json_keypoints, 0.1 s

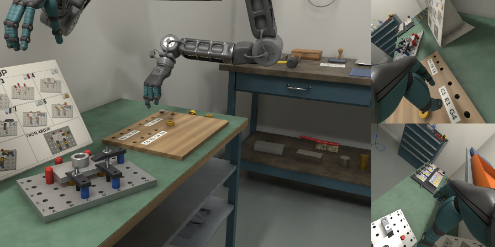R 634 -48 370, 0 0 -100, 100 0 0, 96, tips 15 -12 123, 21 106 124, 4 106 125, -13 107 122. L 96 -51 92, -3 -4 -100, -100 9 2, 21, tips 15 -21 124, 15 -71 125, 6 -44 74, -10 -40 66. Base. Camera 1303 565 471, -88 -35 -32, -38 93 1
{"right": {"points": [634.5, -47.6, 490.5, 576.4, -47.7, 370.5, 692.4, -47.6, 370.4], "thumb": [14.9, -12.0, 123.1], "index": [21.1, 105.7, 124.2], "middle": [4.0, 106.3, 125.3], "ring": [-12.5, 106.7, 121.6]}, "left": {"points": [99.4, -45.9, 211.8, 75.6, -48.7, 92.4, 116.8, -52.4, 91.4], "thumb": [15.4, -20.9, 124.4], "index": [15.4, -71.2, 125.3], "middle": [6.4, -43.5, 73.9], "ring": [-9.7, -40.3, 65.6]}, "base": [0.0, 0.0, 0.000]}

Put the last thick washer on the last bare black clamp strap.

{"left": {"points": [41.0, -56.9, 206.8, 18.3, -57.6, 87.2, 59.7, -61.2, 86.6], "thumb": [15.2, -21.2, 124.6], "index": [15.3, -72.0, 125.5], "middle": [6.3, -44.3, 74.3], "ring": [-9.7, -40.3, 65.7]}}
